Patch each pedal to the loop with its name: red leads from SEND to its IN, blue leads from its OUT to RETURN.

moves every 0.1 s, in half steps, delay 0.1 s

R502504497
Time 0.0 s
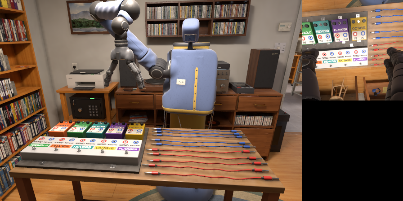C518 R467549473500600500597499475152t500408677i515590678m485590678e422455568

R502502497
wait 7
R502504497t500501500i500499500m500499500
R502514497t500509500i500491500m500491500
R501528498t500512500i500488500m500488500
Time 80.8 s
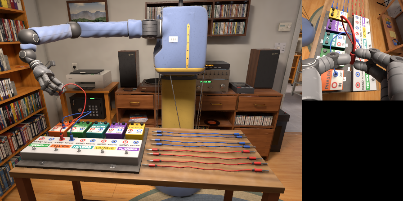C518 R381561484566569470482477405006t500485659i515514659m485513661e364478609

R440530518522528464500
R459560510501514459500t500512493i500493497m500485491
R476572504492504467500t500513492i500493496
R487564502489500475500t500514491m500484490
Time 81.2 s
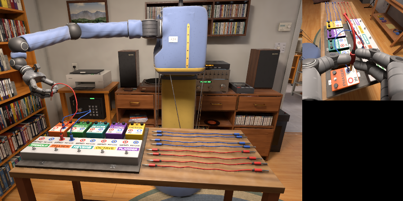C518 R368566488577554466459500409006t500485659i515514659m485513661e365482606

R497556498490500478500t500513492m500485491
R496558500490502478500t500510495i500496498m500487493e506546487
R496562500491502480500t500511493i500495497m500486491e508552486
R497564501491500483500t500513492i500494497m500485491
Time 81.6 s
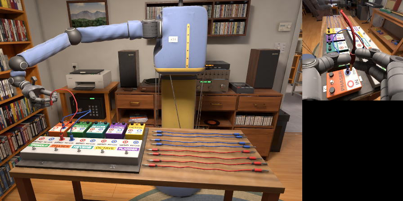C518 R365576489584539462459501409006t500485659i515514659m485513661e366491600

R501566498492500486500t500512493m500486491
R502568497t500510494i500496498m500487492
R503568499499502497500t500511493i500495497
R503556499t500510494i500496498
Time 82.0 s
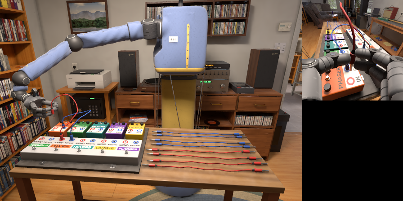C518 R364591489588526461459500409006t500485659i515514659m485513661e369502593

R504542498
R502520497
hold
hold
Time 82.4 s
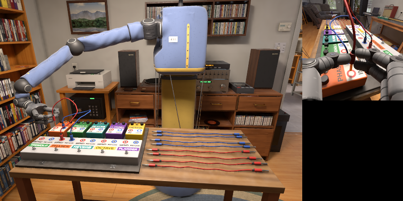C518 R364600489588525460459500409006t500485659i515514659m485513661e371508590

hold
hold
hold
R504510498494500499500
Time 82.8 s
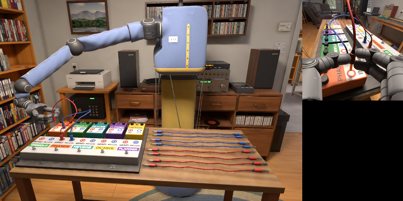C518 R364600489588526460459500409006t500485659i515514659m485513661e371508590

R504518498488500497500
R503520499490500497500
R501514498
R501514498
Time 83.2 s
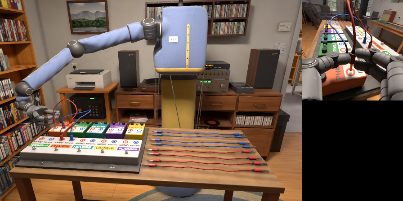C518 R364602489589522459459495409006t500485659i515514659m485513661e372512589

R504516498
R504518498
R504520498
R503522499
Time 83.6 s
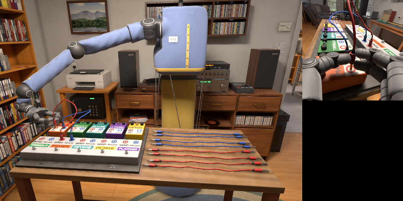C518 R364606489589522459459495409006t500485659i515514659m485513661e373514587

R503522499
Rt500511493i500495497m500486491
Rt500513492i500494496m500485490
R503506499t500514491i500493496m500484490
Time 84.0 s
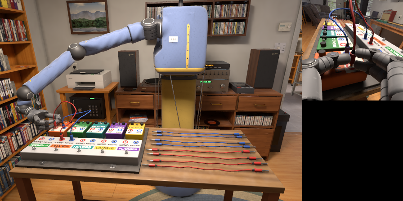C518 R364608489589521459459495409006t500485659i515514659m485513661e374516586

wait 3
Rt500511493i500495497m500487492
R504504498t500504498i500498499m500496498
R504502498t500499500i500501500m500501500
R504496498502500504500t500498500i500502500m500502500
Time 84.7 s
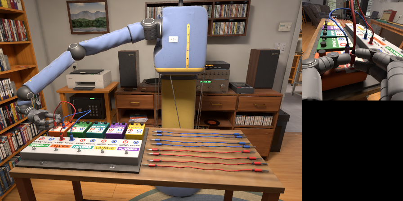C518 R364608489589522459459495409006t500485659i515514659m485513661e374516586

R505484496513502517500t500496500i500504500m500504500
R509472494523502532500t500495500i500505500m500505500
R512472496522502530500t500496500i500503501m500505500
R515486495m500503499
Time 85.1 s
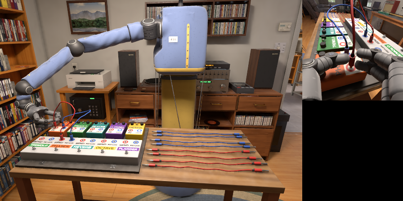C518 R364605488585535460458498409013t500481659i515518659m485517661e370507591

R511496493502500504500t500499499
hold
hold
Ri500500501
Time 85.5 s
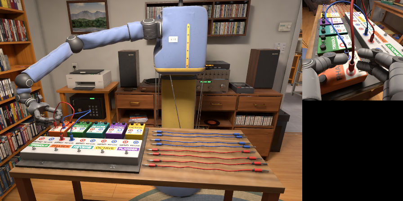C518 R366603488582542462458500409018t500479658i515519660m485519660e369503594

R503502499
hold
hold
R504502500
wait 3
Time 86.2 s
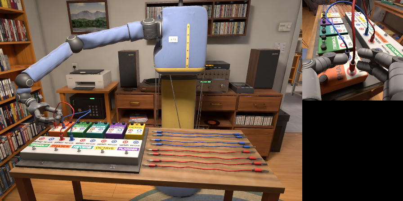C518 R366603488582542462458500409018t500479658i515519660m485519660e369503595

Rt500505501i500495500m500495500
hold
Rt500505500i500494500m500495500
Rt500504500i500494500m500498500
Rt500504500i500494500m500501500
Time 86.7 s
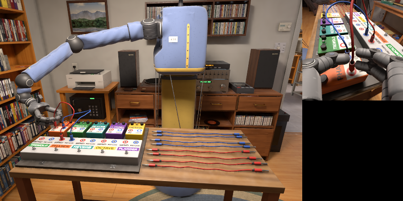C518 R366603488582542462458500409009t500483659i515514660m485515660e369503595

Rt500504500i500494500m500501500
Rt500503497i500497498m500495498
Rt500511492i500491494m500488494
Rt500517488i500486491m500482491
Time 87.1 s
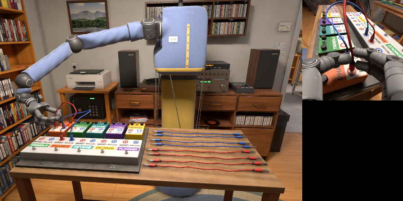C518 R366603488582542462458500409003t500487659i515509661m485516660e369503595

Rt500518487i500486491m500482490
Rt500517489m500482491
R504504498m500481491
R503506499i500491495
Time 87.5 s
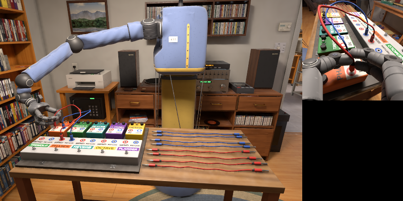C518 R366603488582542461458499409000t500490656i515502656m485515659e369503595

R504508500
R506510501
R507518504
R507524504503500499500
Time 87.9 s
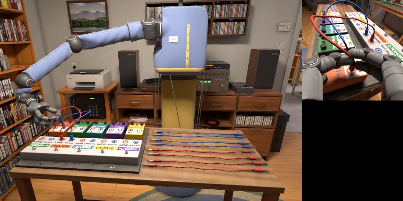C518 R366603488582542461458499409000t500490656i515502656m485515659e369504595

R508528502
R509530501
R509528501
R508530502
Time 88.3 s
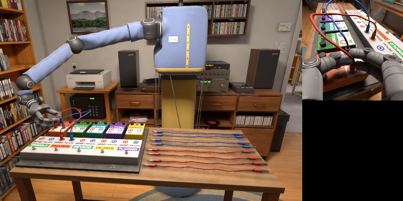C518 R367606488582543461458499409000t500490656i515502656m485515659e369505594

hold
hold
R507526500
Ri500492496
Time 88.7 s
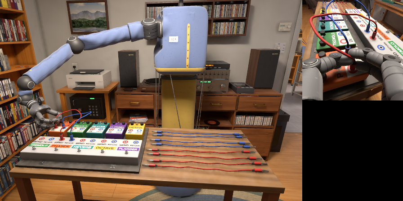C518 R367607488581543461458498409000t500491656i515500655m485516659e369506594

R507522500t500513492i500496497m500482492
R506516501t500502498i500507502m500492497
R506510501t500490502i500518504m500503500
R507506500t500487503i500520505m500505501
R501498503t500486503i500520504m500505500
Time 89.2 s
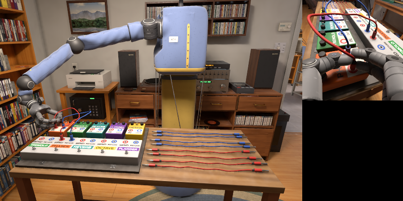C518 R367607489581544462458499409006t500486656i515510658m485518660e369505594

R489486507t500493502i500511502m500504501
R478470510497498501500t500498500i500503500m500502500
R472456511495496504500i500499500
R478432510489494510500t500501500i500498500m500499500e490458513
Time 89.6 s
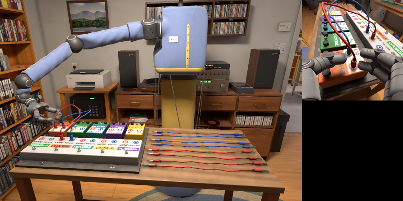C518 R364604490582543462458499409024t500476659i515524660m485522660e369503594

R488412504482490515500e488454521
R496394502477484519500e489446522
R499382502476482521500e490448520
R506380501476482521500e490454529
